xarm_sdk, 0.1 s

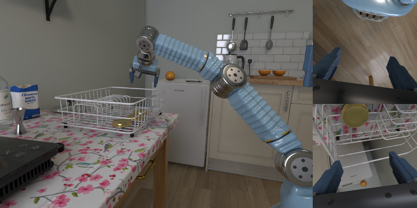R 378 -704 175, -23 -66 -71, 87 -47 15, 94. L 309 -44 223, 0 0 -100, 0 100 0, 94. Camera 733 95 242, -46 -87 -19, -89 46 2
right.set_servo_cartesian([378.3, -704.2, 175.2, 168.0, 43.2, 53.3])
right.set_gripper_position(850)
left.set_servo_cartesian([309.1, -44.3, 223.1, 180.0, 0.0, -179.9])
left.set_gripper_position(850)

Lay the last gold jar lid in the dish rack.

right.set_servo_cartesian([355.0, -667.1, 208.6, 170.8, 41.7, 53.7])
left.set_servo_cartesian([309.2, -44.4, 223.0, 180.0, 0.0, -180.0])
